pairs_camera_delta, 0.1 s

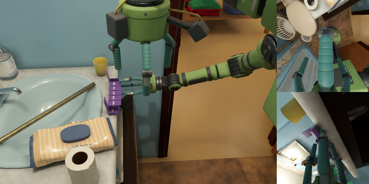R -70 -25 1049, -100 8 0, 6 78 62, 48. L 11 -32 462, 1 78 62, -6 -62 78, 102. Camera 1439, -1 -78 -62

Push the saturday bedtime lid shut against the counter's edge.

R: position x=-12 y=+1 z=-1 rotation rx=+0.0 ry=+0.4 rz=+0.3 | L: position x=+0 y=+0 z=+0
